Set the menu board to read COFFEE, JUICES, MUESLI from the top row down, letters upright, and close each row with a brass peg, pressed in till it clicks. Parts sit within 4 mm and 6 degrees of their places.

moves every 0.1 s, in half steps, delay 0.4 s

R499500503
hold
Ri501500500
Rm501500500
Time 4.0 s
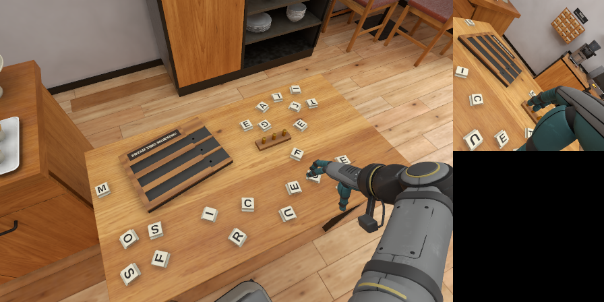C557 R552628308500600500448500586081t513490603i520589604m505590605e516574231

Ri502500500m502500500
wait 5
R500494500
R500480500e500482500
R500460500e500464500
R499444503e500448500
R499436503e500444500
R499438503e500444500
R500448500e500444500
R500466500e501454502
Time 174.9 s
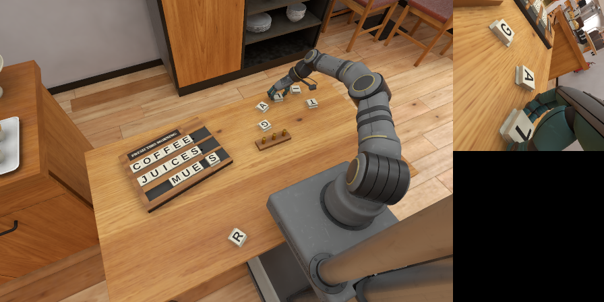C557 R554695450496598520402500479038t513512605i520563606m506562605e596621377

R464482455500548500500t501517497
R461492451498550501500m500492498
R461498451498552501500
R461498451498552501500
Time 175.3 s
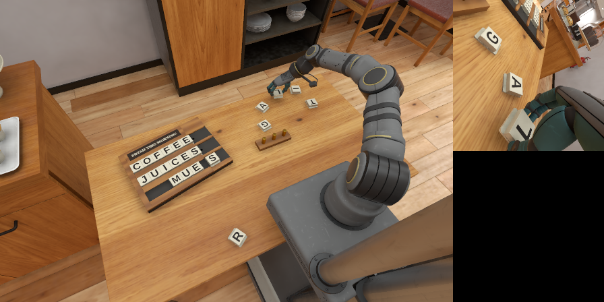C557 R552687448498598521401500487035t513515604i520562605m506562605e599611375

R461500451500552500500
R461500451500550500500
R459500452500550500500
R462500453500552500500
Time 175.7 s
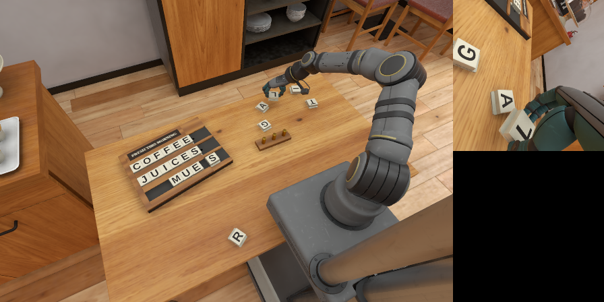C557 R546684441503598521401500515035t513514605i520562605m505562605e601598370

R462498453500552500500
R463498455500552500500
R463498455500552500500
R463498455502552499500
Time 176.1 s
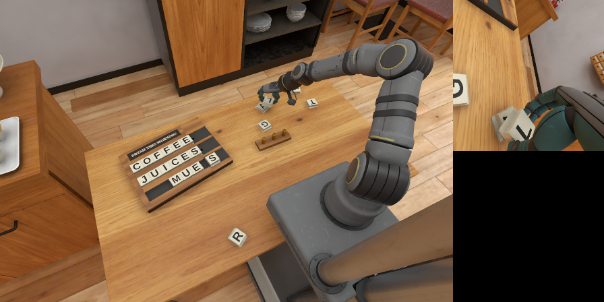C557 R540685433509598518409500542035t513514605i520562605m505562605e594588366

R463496455501552497500
R463496455501552497500
R463496455499552498500e369494420
R463498455499552498500
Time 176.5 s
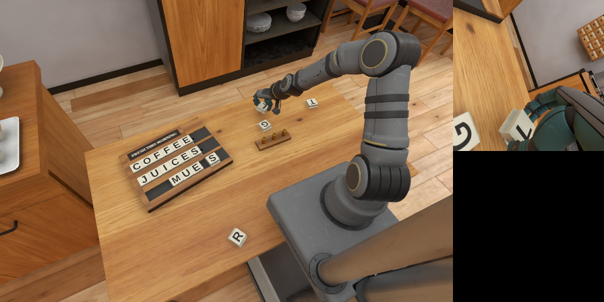C557 R534685425513598515426500567035t513514605i520562605m505562605e578579361

R464498461502546499500
R464496465503542501500
R466496467503538501500
R467498462500542500500
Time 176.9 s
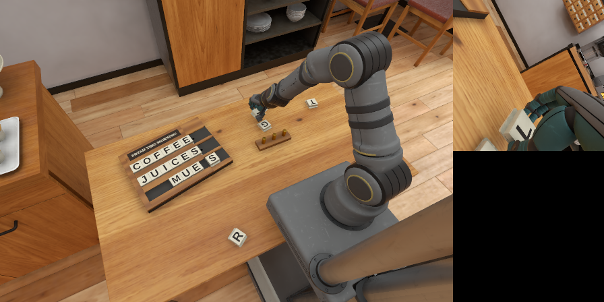C557 R528685418518598510448501585035t513514605i520562605m505562605e557575350

R468502458499546498500
R464502455497550499500
R464502453497552499500
R463500451498552501500
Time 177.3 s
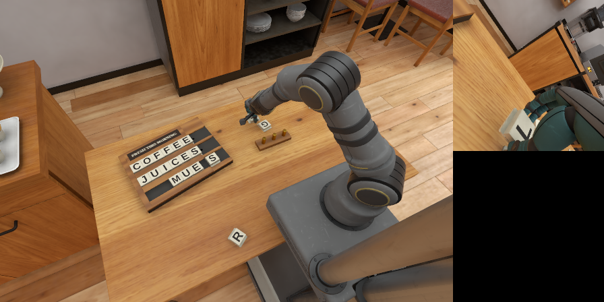C557 R522684412519598507471499596035t513514605i520562605m505562605e542577338

R464500453500552500500
R462500453500552500500
R463500455499552498500e468526493
R462500453498552501500
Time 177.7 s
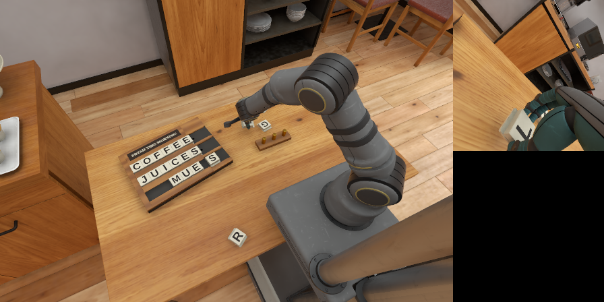C557 R517684404521598501497500600035t513514605i520562605m505562605e541578338

R464498455500552500500
R464500455500552500500
R464498455500552500500
R464500455498552501500e478536511
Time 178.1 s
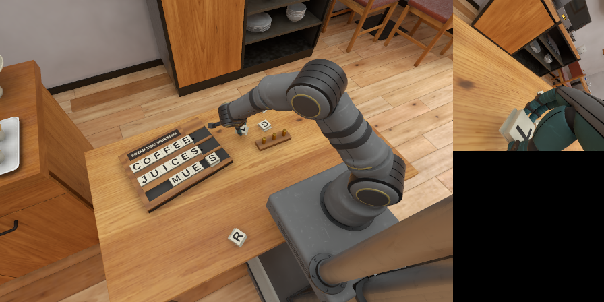C557 R511685397520598495526500596035t513514605i520562605m505562605e537581337

R464500455498552501500e484536522
R464500455498552501500e489538533
R466500458500548500500e492538534
R473502467500540500500e492534528
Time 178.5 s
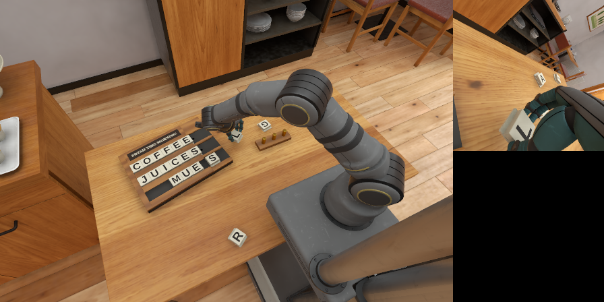C557 R504684389517598489553500585035t513514605i520562605m505562605e532586336

R482504476499528498500e493528519
hold
hold
hold
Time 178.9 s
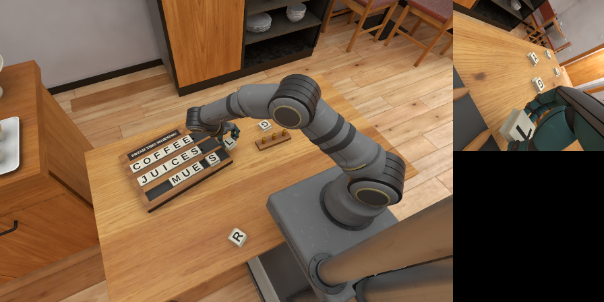C557 R498685381513598485575500566035t513514605i520562605m505562605e530591340

R500500500
hold
R502500499501502502500
R503508497
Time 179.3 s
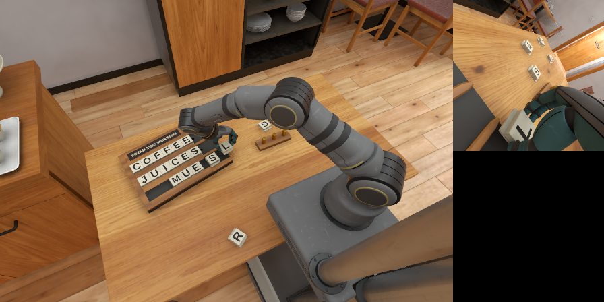C557 R496685378512598483583499556035t513514605i520562605m505562605e529595342

R503518491e502508512
R503524491500502500500e500514515
R504524492
R501518497
R497512497
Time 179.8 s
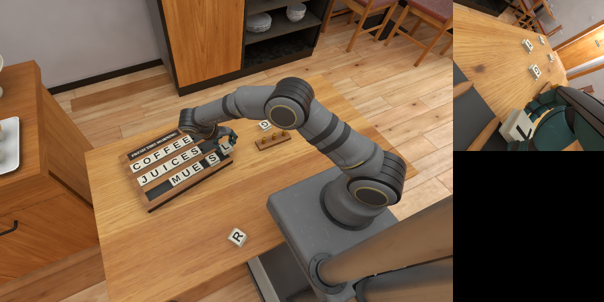C557 R496686377512598483583500555035t513514605i520562605m505562605e529595342

R483506487
R465502476
R449500464e481534493
R441500460t501516497i500492499e479540492
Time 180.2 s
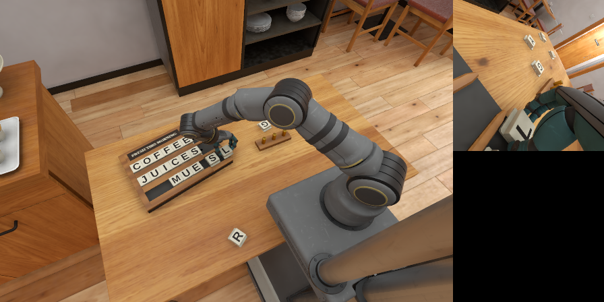C557 R496690376512598483584500555035t513514605i520562605m505562605e529597344

R449500466t500507499i500496499m500497499
R462500474t500499500i499500500m500501500
R479500486t500499500i499501500
Rt500498500i500502500m500501500
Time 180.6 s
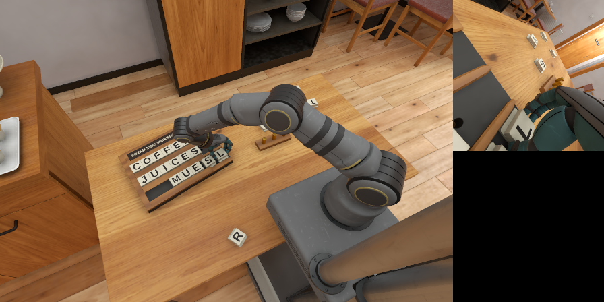C557 R490690372512598483584499555035t513514605i520562605m505562605e527600343

Rt500498500i500502500m500502500
Rt500496500i500504500m500504500
R502500499t501494500i500505500m500505500
hold
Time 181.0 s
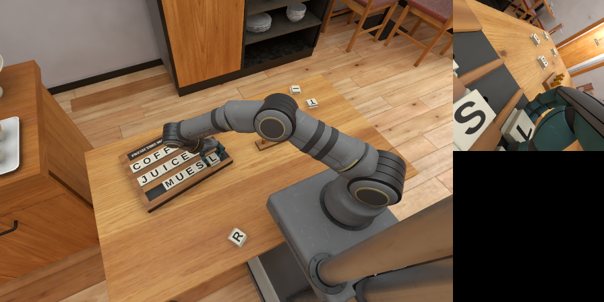C557 R484690368512598483584500555038t512513605i520563606m505564605e524605342

Ri500502500m500502500
hold
hold
hold
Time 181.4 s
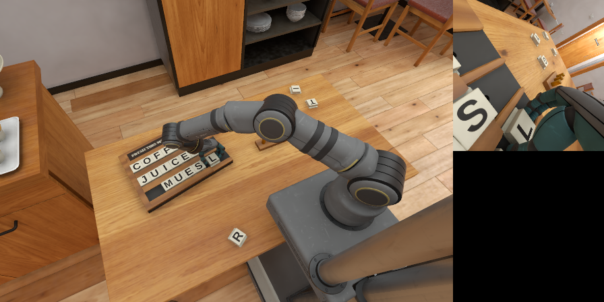C557 R484690368512598483584500555046t512510605i520568606m506568605e524606342

R501486502t500498500i500502500m500501500
R504474505
R518468517501494502500t500499500
R536472535503488501500t500501500m500501500
R561482560503482503500
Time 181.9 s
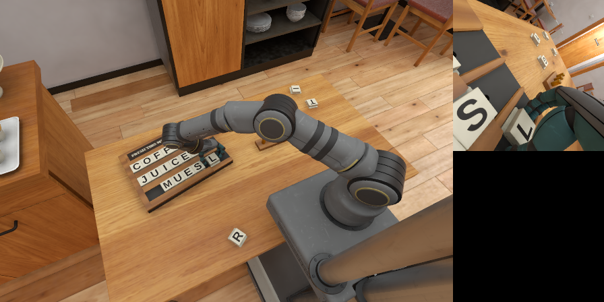C557 R484690368512598483584500555049t513508605i520569605m506569605e524606342

R580490579503476503500
R592496590503472503500
R598498595505470503500
R598498595505470503500e554448516
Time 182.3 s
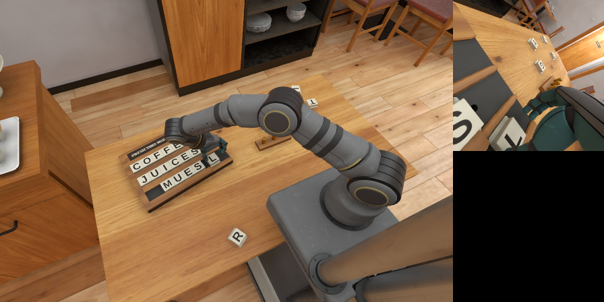C557 R487686371511598484582500558051t513507605i520571605m506570605e526601343

R600498596506470504500e553452515
R599498594504470505500e552458513
R600498596504470505500
R598498595504470505500
